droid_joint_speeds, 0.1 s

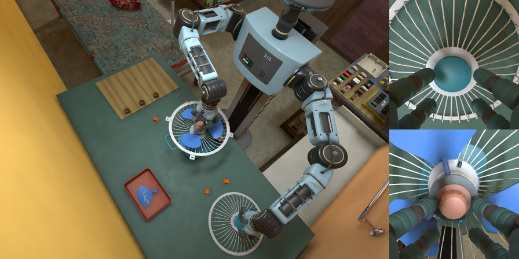R joints 103 6 -97 84 103 -86 156, 438 55 244, 0 -1 -100, 19 -98 1, 33, tips 19 -25 131, 19 25 131, -19 24 131, -19 -24 131. L joints 82 58 -96 57 94 -76 -137, 533 493 103, 0 0 -100, 72 70 0, 38, tips 19 27 131, 19 -27 131, -19 -27 131, -19 27 131. Torso joints 716. Base. Camera 776 299 971, -34 -28 -89, -79 60 11

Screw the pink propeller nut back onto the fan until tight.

[-0.10, 0.11, 0.09, -0.01, -0.04, -0.06, -2.36, 0.71, 0.000, 0.000, 0.000, 0.000, 0.000, 0.000, 0.000, 0.000, 0.000, 0.000, 0.000, 0.000, 0.01, 0.00, 0.00, 0.00, 0.00, -0.01, 0.00, 0.66, 0.000, 0.000, 0.000, 0.000, 0.000, 0.000, 0.000, 0.000, 0.000, 0.000, 0.000, 0.000, -0.004, 0.000, 0.000, 0.00]
